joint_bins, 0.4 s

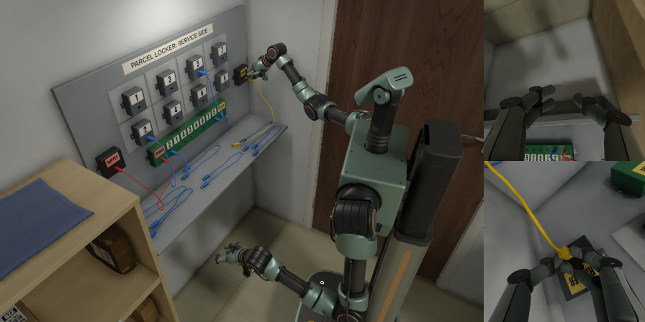R joints 68 39 61 24 -88 -65, 697 -602 1094, 67 -20 -72, 60 72 36, 1, tips 0 -11 145, 12 14 147, -12 -1 142. L joints -14 16 122 30 -54 -116, 507 212 758, 74 -31 -59, 47 87 14, 26, tips 0 22 145, 12 -22 147, -12 -21 146. Torso joints 591. Base. Camera 87 908 1849, 32 -71 -62, -93 -38 -5

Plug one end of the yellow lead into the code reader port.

131 126 123 126 131 126 0 128 128 128 128 128 128 128 128 128 128 128 128 128 128 128 54 128 128 128 128 128 128 128 128 128 128 128 128 128
